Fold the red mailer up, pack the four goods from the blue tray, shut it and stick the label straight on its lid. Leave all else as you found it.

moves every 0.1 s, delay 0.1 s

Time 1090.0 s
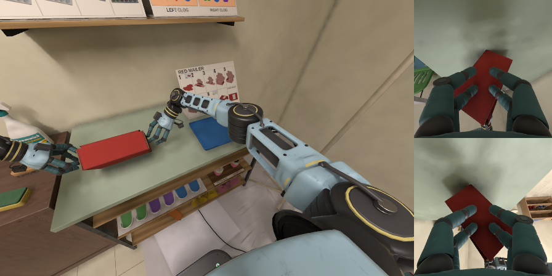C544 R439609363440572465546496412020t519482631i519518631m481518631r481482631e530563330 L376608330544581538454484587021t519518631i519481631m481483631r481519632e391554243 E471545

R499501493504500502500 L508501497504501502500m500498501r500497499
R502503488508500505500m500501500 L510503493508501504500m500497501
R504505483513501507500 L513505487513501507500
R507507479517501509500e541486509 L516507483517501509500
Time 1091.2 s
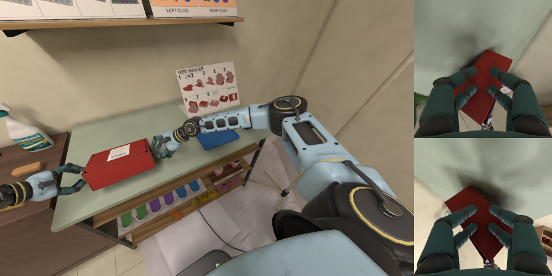C544 R445618351421562503539553425020t519482631i519518631m481517631r481482631e561558334 L383617318525560576467432565021t519518631i519481631m481481631r481517631e381559206 E471545

R503513484513497509500e499506499 L512513491515500508500m500500501e503514477
R502513486513498509500e507529497 L512513492514500507500m500500501
R501513490514499509500e512548493 L512514493514500507500
R500512493513500508500m500503501 L511513495513500506500
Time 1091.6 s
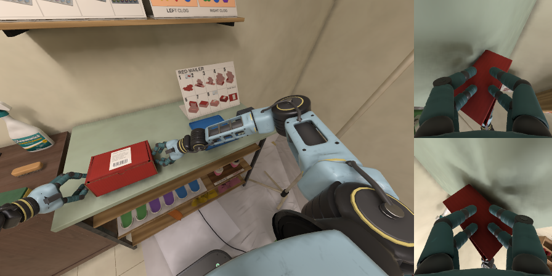C544 R447622347416554509535567434020t519482631i519518631m481517631r481482631e565563333 L384621315520549585473419553021t519518631i519481631m481481631r481518631e382564200 E471545

R500510495511501507500m500504501 L509511496511500505500m500501500
R501506498508501505500 L505507497508500503500
R504504500r500499501 L500504497
R509502504e501503499 L495502496r500500501
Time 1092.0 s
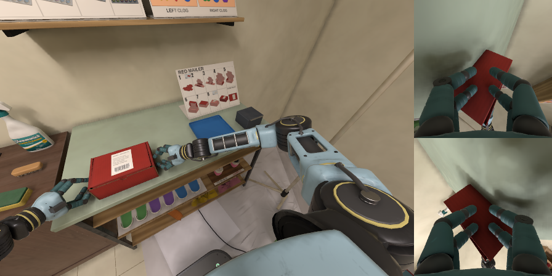C544 R448624346414548515531575441020t519482631i519518631m481518631r481483631e570574330 L385623313518541589478414545021t519518631i519481631m481482631r481518631e384570196 E471545

R515501507t500496500i500504500m500507501r500495501e503497500 L489500494
R519489508t500484500i500516500m500516499r500484500 L489489493
R521474507500501499500t500476500i500525500m500523499r500475500 L493475493499499500500t500496500i500505500m500504500r500496500
R521465505500503496500i500521500 L500466495494499500500t500494500i500506500m500505500r500494500
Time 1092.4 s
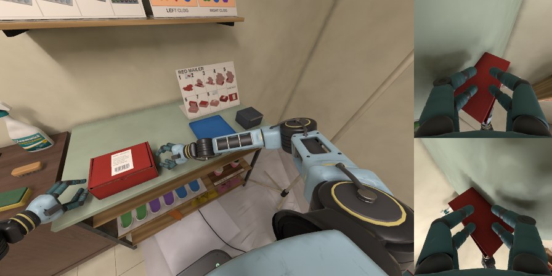C544 R452621348413547516531575442044t519469631i519530631m481531632r481470632e574572329 L382621311518541589477413544019t519518631i519482631m481482631r481518632e384569194 E471545

R520464503500506491500r500487499 L506465497488498500500m500505500
R519468501499509488500 L508468499482496500500t500495498i500507497m500507497r500492497
R519470500500510486500m500502500 L506471499478494501500t500499500i500502500m500502500r500498500
R522468499500512484500r500499500e495468505 L510472501473491502500
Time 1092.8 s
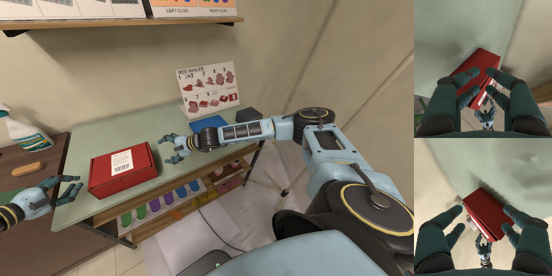C544 R458611350420556522534572439068t519458631i519542631m481543631r481458631e579563329 L383611311517553583476421556006t519511630i519489630m481489630r481510630e383560194 E471545

R532460497500516478500e492474505 L525474505463488502500i500499501r500502501e495477529
R542452495500520472500 L541476510454485503500
R551447493499523468500e482450505 L554478514447483503500
R554447492499523467500e476442505 L560482517444483504500
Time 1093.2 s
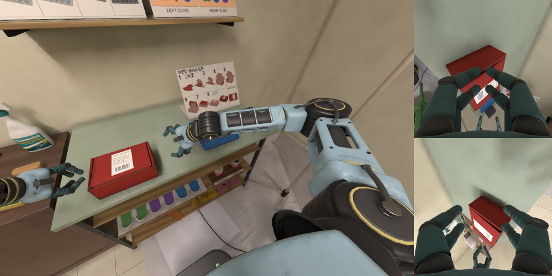C544 R469597349443574535538562432069t519457631i519543631m481543631r481457631e581555329 L392604312508583555468450581008t519512631i519488631m481488631r481512631e381553209 E471545

R549452492500521470500 L563491519446484504500
R540461493500517475500 L562501520452487503500
R527475495500511483500 L555511519467491502500
L544517516
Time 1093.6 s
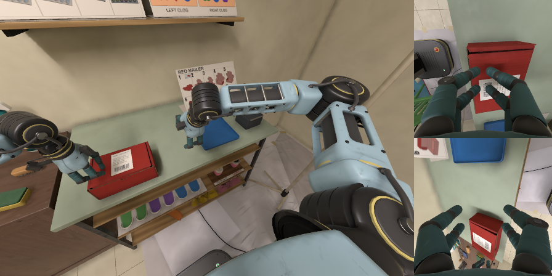C544 R483584346472586543540551424069t519457631i519543631m481543631r481457631e578543328 L409603317500600506455495589008t519512631i519488631m481488631r481512631e391545242 E471545

R507496499500503495500 L527520509
L514521504
L506519501
L503517501
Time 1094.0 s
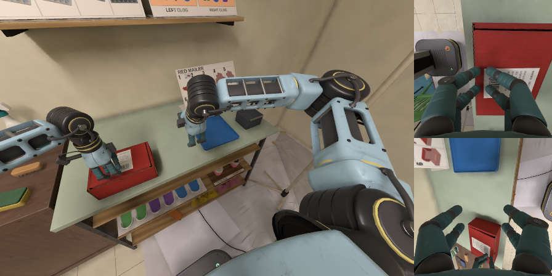C544 R484583346477587544540549423069t519457631i519543631m481543631r481457631e577541329 L416609319500600500454500589008t519512631i519488631m481488631r481512631e395547249 E471545

R502501501 L502515500
L502512500
L501510500
L501508500
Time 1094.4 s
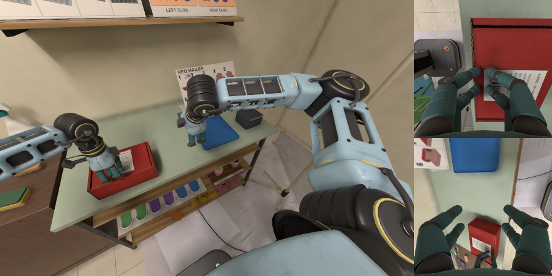C544 R484583346477587544540549423069t519457631i519543631m481543631r481457631e577541329 L416612319500600500454500589008t519512631i519488631m481488631r481512631e395549250 E471545

hold
hold
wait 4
R501502502 Lr500502501
hold
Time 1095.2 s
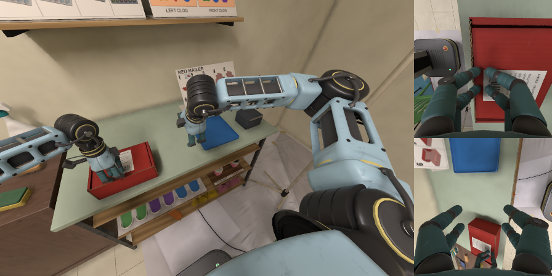C544 R484583346477587544540549423069t519457631i519543631m481543631r481457631e577542329 L416613320499600501454499589007t519511631i519488631m481488631r481511630e395549250 E471545

Lt500502501
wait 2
L501497499r500503502
L500488499
L495475496t500502501
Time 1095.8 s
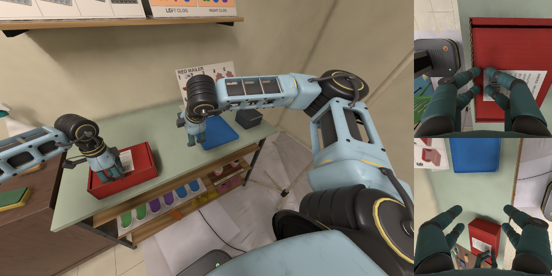C544 R484583347477587544540549423069t519457631i519543631m481543631r481457631e576542329 L416612320499600501454499589008t519512631i519488631m481488631r481512631e395548250 E471545

L488463492t500500501r500501500
L472461483t500499500r500499499e484479470
L457464476r500498499
L444470470t500499499
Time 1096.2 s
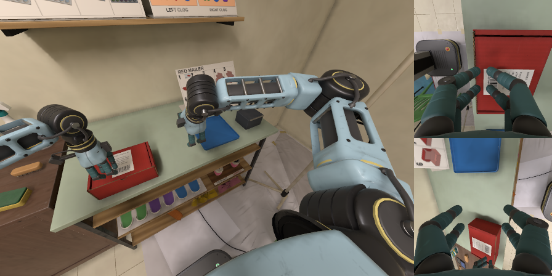C544 R484583346477587544540549423069t519457631i519543631m481543631r481457631e577541329 L411602317500600501454499589008t519513632i519488631m481488631r481513632e392543243 E471545

L439474467t500505500i500495500m500495500r500504500
L436476465t500517500i500483500m500483500r500516500
L438477465t500528500i500472500m500472500r500528500
L444479469t500525500i500473500m500473500r500527500
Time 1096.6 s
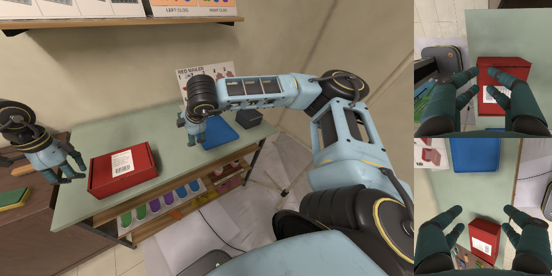C544 R484583346477587544540549423069t519457631i519543631m481543631r481457631e577542329 L392593307500600501454499589026t519522632i519480632m481480631r481520632e386542230 E471545

L454483474t500516499r500518499
L470489483r500509499
L484495490
hold
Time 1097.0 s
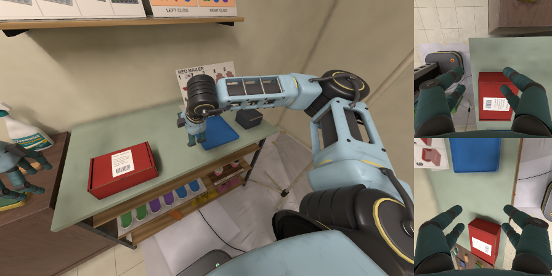C544 R484583346477587544540549423069t519457631i519543631m481543631r481457631e577542329 L378588299500600501454500589068t519542631i519458631m481458631r481542631e384542224 E471545

hold
R502501500
hold
hold
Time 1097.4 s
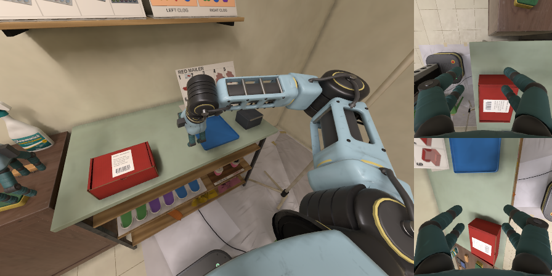C544 R484583346477587544540549423069t519457631i519543631m481543631r481457631e577542329 L376588298500600500454500589070t519543631i519457631m481457631r481543631e384542224 E471545

hold
hold
L502500500
hold
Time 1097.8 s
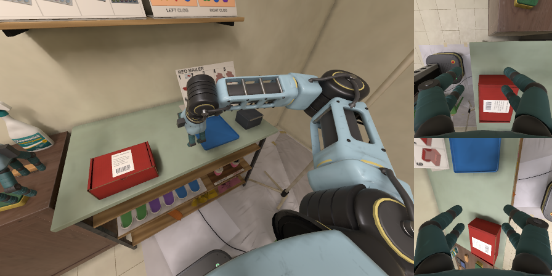C544 R484583346477587544540549423069t519457631i519543631m481543631r481457631e577542329 L376588298500600500454500589070t519543631i519457631m481457631r481543631e384542224 E471545

hold
hold
hold
hold
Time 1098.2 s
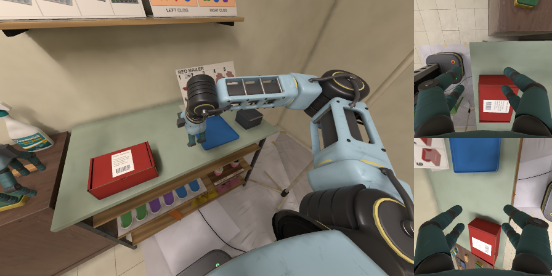C544 R484583346477587544540549423069t519457631i519543631m481543631r481457631e577542329 L376588298500600500454500589070t519543631i519457631m481457631r481543631e384542224 E471545

done
